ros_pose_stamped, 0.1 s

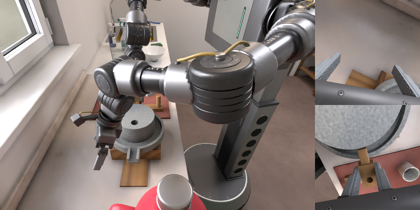R 498 -9 153, 0 1 -100, 97 -23 0, 29. L 667 260 174, 40 0 -92, 0 -100 0, 110. Base. Camera 574 677 659, -19 -76 -62, -97 23 0
right_pose: {position: {x: 0.4978, y: -0.0092, z: 0.1526}, orientation: {x: -0.784, y: -0.621, z: -0.001, w: 0.003}}
right_gripper: {position: 0.0290}
left_pose: {position: {x: 0.6673, y: 0.2605, z: 0.1735}, orientation: {x: -0.979, y: 0.000, z: -0.205, w: 0.001}}
left_gripper: {position: 0.1099}
base: {forward: 0.0000, left: 0.0000, turn_left: 0.000}

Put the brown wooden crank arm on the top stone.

right_pose: {position: {x: 0.4999, y: 0.0038, z: 0.1524}, orientation: {x: -0.784, y: -0.621, z: -0.007, w: 0.003}}
right_gripper: {position: 0.0001}
left_pose: {position: {x: 0.6671, y: 0.2604, z: 0.1736}, orientation: {x: -0.979, y: 0.000, z: -0.205, w: 0.001}}
